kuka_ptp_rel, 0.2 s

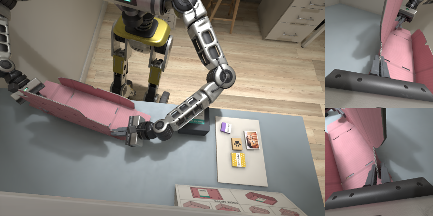R joints 67 62 -86 91 119 -41 -58, 503 -212 855, 29 67 -69, 91 -41 -2, 12. L joints 54 47 -71 84 130 -42 -76, 515 100 871, 21 -88 -44, -97 -24 1, 2. Torso joints 388. Base. Camera 657 304 1586, -39 -7 -92, -30 95 5

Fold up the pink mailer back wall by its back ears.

R: PTP_REL {A1 6.58, A2 -2.13, A3 -7.23, A4 4.08, A5 -16.90, A6 -0.87, A7 22.79}
L: GRIP(0.4)
